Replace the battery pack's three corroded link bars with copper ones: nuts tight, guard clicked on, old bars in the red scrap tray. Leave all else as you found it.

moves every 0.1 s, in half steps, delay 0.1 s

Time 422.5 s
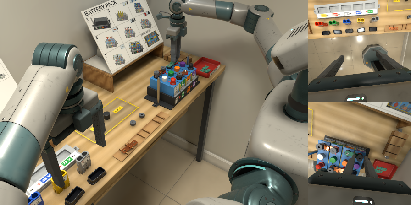C538 R526669552500600500549500587032e607608526 L457630358500600500553500585128e452584276

R500498497500626500500
R500496497501638499500e493492499
R501496499501642499500
R501496499501642499500
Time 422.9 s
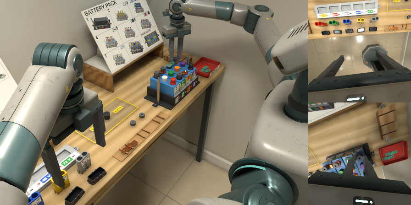C538 R525669552500600500594500535032e607608526 L457630358500600500553500585128e452584276

R501498499500644500500
R501498499501644501500
R501498499501644501500e494492500
R500498497500642500500
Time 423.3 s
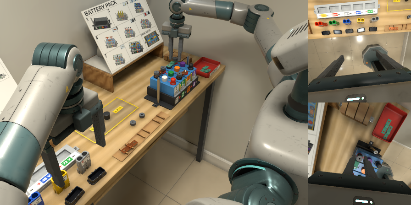C538 R526669552500600500589500455032e607608526 L457630358500600500553500585128e452584276

R500496497500642500500
R500498497500642500500
R501498499501642499500
R503498497501644499500
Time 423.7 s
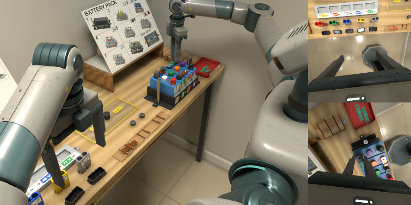C538 R525669552500600500527500404032e607607526 L457630358500600500553500585128e452584276

R503498497500644500500e499492499
R503498497500644500500
R501498499500642500500
R500496500501642499500
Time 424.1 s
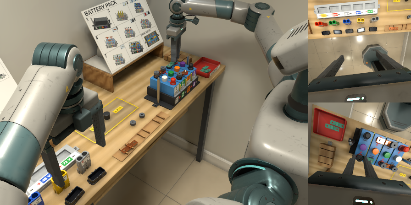C538 R526669552500600500447500415032e607606525 L457630358500600500553500585128e452584276

R500496497501642499500
R500498497501642499500e493492499
R501498499500644500500
R501498499500644500500
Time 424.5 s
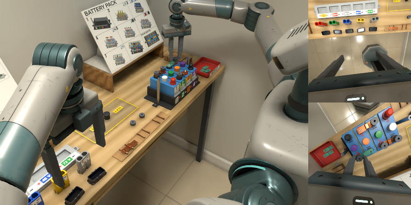C538 R525669552500600500402500481032e607605525 L457630358500600500553500585128e452584276

R501498499500644500500
R503498497501636499500e493492499
R503498497501600499500
R500496497501560499469
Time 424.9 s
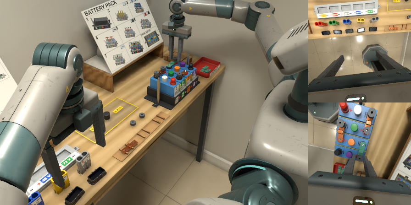C538 R526669552500600500419500558032e607604525 L457630358500600500553500585128e452584276

R500496497500522500500
R501498499500494500500
R501498499500448500500
R501498499500404500500
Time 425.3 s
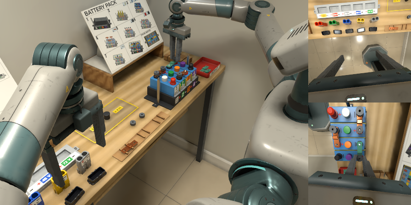C538 R525669552500600500427500568024e607604525 L457630358500600500553500585128e452584276

R501498499500372500500
R501498499499360501500e497504500
R501498499499358501500
R501498499499356501500
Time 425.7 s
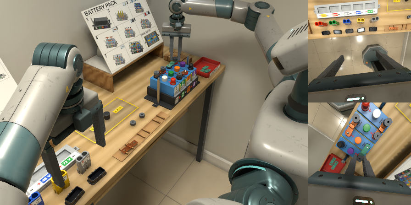C538 R525669552500600500400500504024e607605525 L457630358500600500553500585128e452584276

R501498499499356501500
R501498499499356501500
R501498499499356501500e497502500
R501498499499356501500
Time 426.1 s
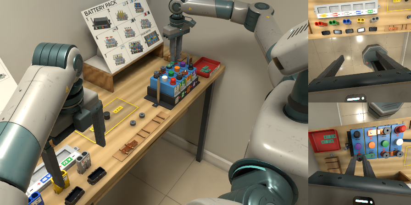C538 R526669552501600500430500429024e607606525 L457630358500600500553500585128e452584276

R500498497499356501500
R500498497499356501500
R500498497499356501500
R501498499499356501500e497502500
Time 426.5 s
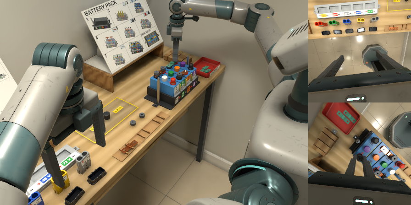C538 R525669552500600501505501400024e607606526 L457630358500600500553500585128e452584276

R501498499497356500500
R501498499497356500500
R501498499499356499500
R501498499500356500500
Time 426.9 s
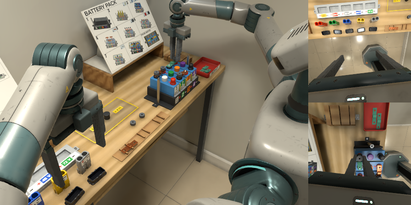C538 R525669552500600500577500437024e607607526 L457630358500600500553500585128e452584276

R501498499500356500500e492498500
R501498499500356500500
R501498499500356500500
R501498499500356500500
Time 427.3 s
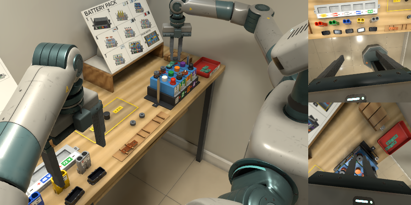C538 R525669552500600500599500515024e607607526 L457630358500600500553500585128e452584276

R501498499500356500500
R501498499500364500500
R501498499500402500500
R501498499500446500500
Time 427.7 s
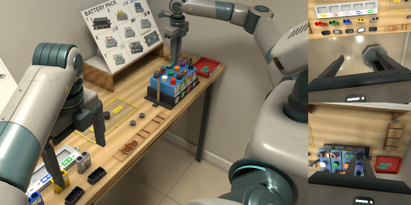C538 R525669552500600500558500582024e607609526 L457630358500600500553500585128e452584276

hold
hold
hold
hold
R501498499500504500510
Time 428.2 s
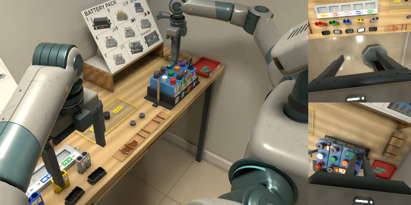C538 R525669552500600500545500589024e607609526 L457630358500600500553500585128e452584276

R501498499500516500508e496490499
R501498499500554500500
R500498497500596500500
R500498497500626500500
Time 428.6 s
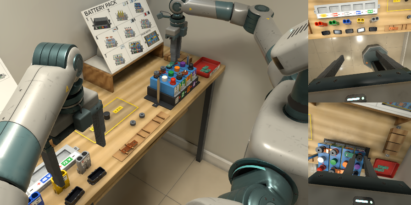C538 R526669552500600500559500581032e607608526 L457630358500600500553500585128e452584276

R500498497500638500500
R501498499500642500500
R503498497500642500500e494494500
R503498497500642500500
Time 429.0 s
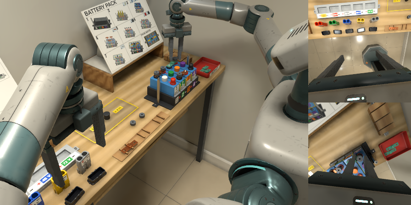C538 R525669552500600500599500515032e607608526 L457630358500600500553500585128e452584276

R501498499500642500500
R500496497500642500500
R501498499500644500500e492494500
R500498497501644499500
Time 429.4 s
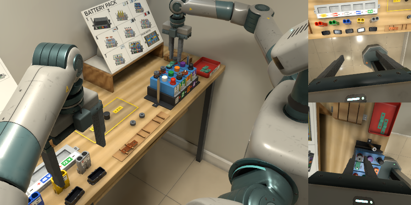C538 R525669552500600500578500438032e607608526 L457630358500600500553500585128e452584276

R501498499501644499500
R500496497500642500500
R501496499500642500500e496494499
R503498497500642500500
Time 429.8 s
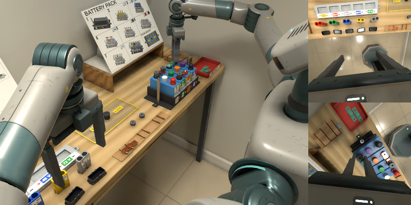C538 R525669552500600500507500400032e607607526 L457630358500600500553500585128e452584276

R503498497500642500500
R501498499501642499500
R501496499501642499500e493492499
R500496497501644499500
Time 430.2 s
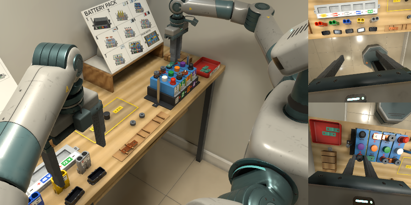C538 R526669552500600500431500427032e607606525 L457630358500600500553500585128e452584276

R500496497500644500500
R500498497500644500500
R501498499500642500500e496492499
R501498499501642499500
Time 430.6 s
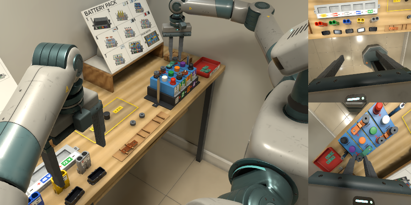C538 R525669552500600500400500502032e607605525 L457630358500600500553500585128e452584276

R501498499501636499500
R501498499501602499500
R501498499500560500469
R501498499500522500500
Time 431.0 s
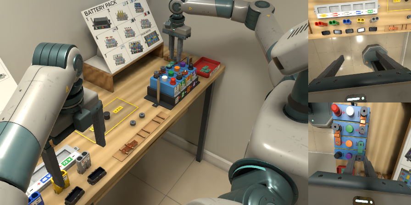C538 R525669552500600500425500567032e607604525 L457630358500600500553500585128e452584276

R501498499500492500500
R501498499500448500500
R501498499500404500500
R501498499500372500500e494502500
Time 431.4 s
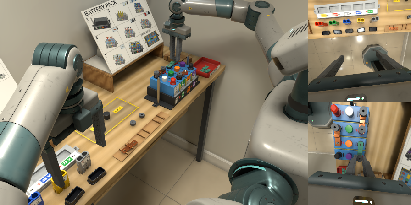C538 R525669552500600500419500559023e607604525 L457630358500600500553500585128e452584276

R501498499500360500500
R501498499499358501500
R501498499499356501500
R501498499499356501500e497504500
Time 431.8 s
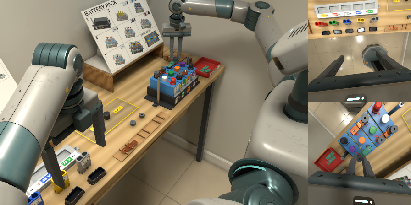C538 R525669552500600500401500484023e607605525 L457630358500600500553500585128e452584276

R501498499500356500500
R501496499501356501500
R501496499499356501500
R501496499499356501500
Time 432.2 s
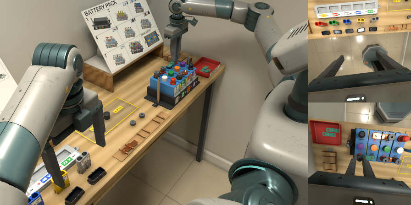C538 R525669552500600500446500416023e607606525 L457630358500600500553500585128e452584276

R501496499499356501500e494500500
R500496497499356501500
R500496497499356501500
R501496496499356501500
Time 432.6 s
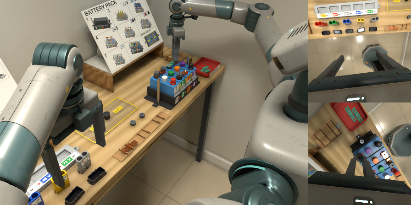C538 R525669552500600500526500403023e607606526 L457630358500600500553500585128e452584276

R501496496499356501500
R503496497499356501500e493504501
R501496499500356500500
R501496499500356500500
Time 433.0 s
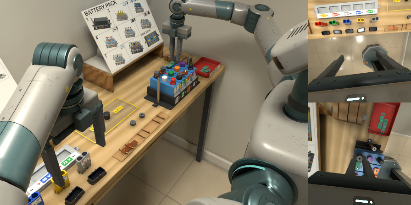C538 R525669552500600500589500454022e607608526 L457630358500600500553500585128e452584276

R501496499500356500500
R501496499500356500500e492500500
R501496499500356500500
R501496499500356500500
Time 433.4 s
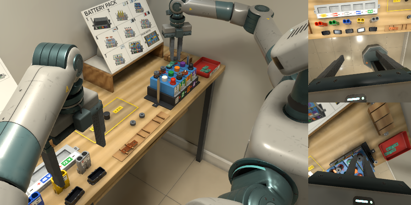C538 R525669552500600500594500535022e607608526 L457630358500600500553500585128e452584276

R501496499500362500500
R503494497500402500500
R501494496500446500500
hold
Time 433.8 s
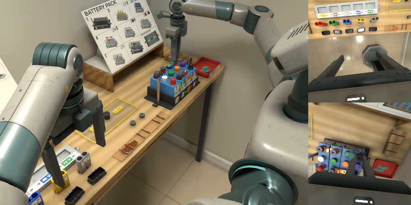C538 R525669552500600500548500588022e607609526 L457630358500600500553500585128e452584276

hold
hold
hold
R501486499
R503472497
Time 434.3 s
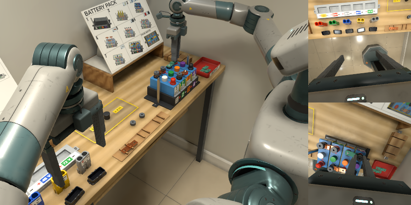C538 R525668552500600500544500590022e607609526 L457630358500600500553500585128e452584276

R507458484500496500500
R514454466500492500500e514480497
R530466437500484500500e533488499
R541480411500478500500e547494499
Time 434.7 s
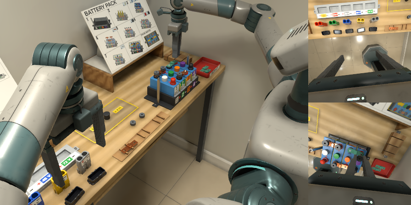C538 R527662549500600500542500591022e608607526 L457630358500600500553500585128e452584276

R549494396499474499500e552506499
R547500400499476499500e548506497
R537514421497480500500
R526528446497488500500
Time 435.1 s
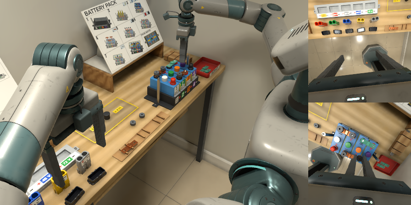C538 R534661533500600501529499596022e617607525 L457630358500600500553500585128e452584276

R513532470
R506530486499496499500
R503518494
hold
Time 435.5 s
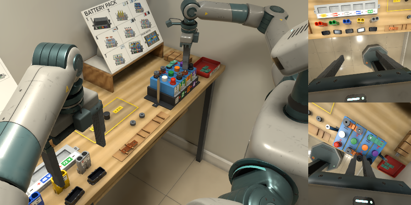C538 R536666528500600500525500597022e621609525 L457630358500600500553500585128e452584276

hold
hold
R501502499
R501508499
R501510499
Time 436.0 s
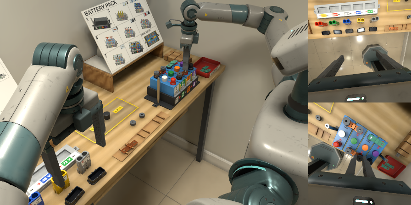C538 R536667528500600500524500597022e621609525 L457630358500600500553500585128e452584276

R501510499500508500500
R500506497500546500500
R501502499500590500500
R501500499500622500500e497496500
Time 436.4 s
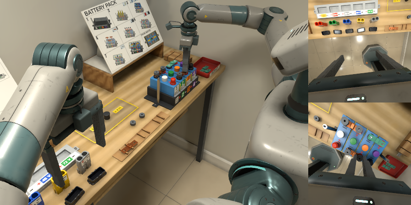C538 R536669528500600500531500595022e621610525 L457630358500600500553500585128e452584276

R501502499500636500500
R501500499501640499500
R501500499501642499500
R501500499501642499500e497494500
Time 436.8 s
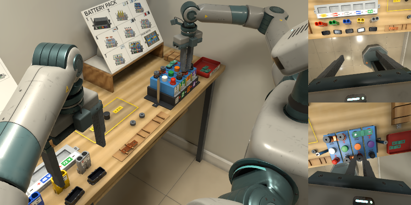C538 R536669528500600500587500550022e621610525 L457630358500600500553500585128e452584276

R501500499501640499500
R501502499501640499500
R501502499501640499500
R501500499501642499500e494496500
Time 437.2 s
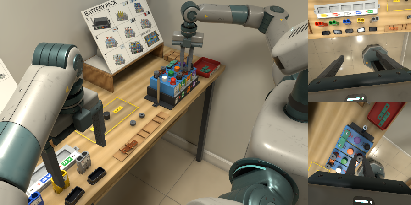C538 R536669528500600500596500471022e621609525 L457630358500600500553500585128e452584276

R501500499500642500500
R501500499500642500500
R501502499500640500500e494494500
R501502499500640500500
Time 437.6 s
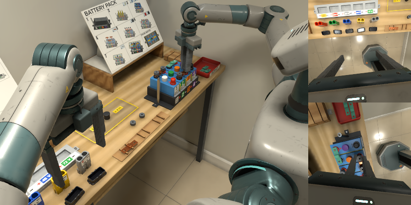C538 R536669528500600500544500410022e621609525 L457630358500600500553500585128e452584276

R501502499500640500500
R501502499501642499500e494494500
R501500499501642499500
R501500499500642500500
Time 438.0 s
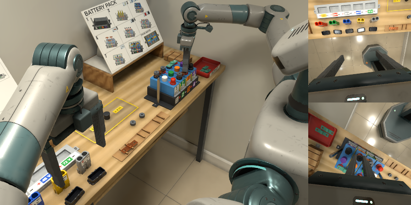C538 R536669528500600500465500406022e621608525 L457630358500600500553500585128e452584276

R501502499500640500500e494496500
R501502499499640499500
R501502499499640499500
R501502499499642499500e494496500
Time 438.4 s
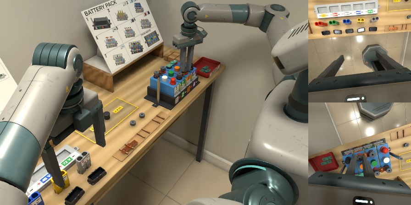C538 R536669528500600500408500461022e621607525 L457630358500600500553500585128e452584276

R501502499501642499500
R501502499500642497500
R501502499499640499500e494494500
R501502499499640499500
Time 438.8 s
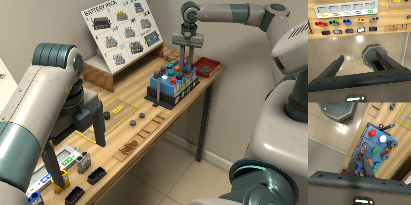C538 R536669528500600500409500541022e621607525 L457630358500600500553500585128e452584276

R501502499500634500500
R501502499499596499500
R501502499499552499500
hold
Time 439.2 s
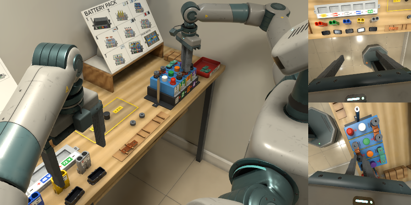C538 R536669528499600500461500592022e622606525 L457630358500600500553500585128e452584276

hold
hold
hold
R501498499500496500510
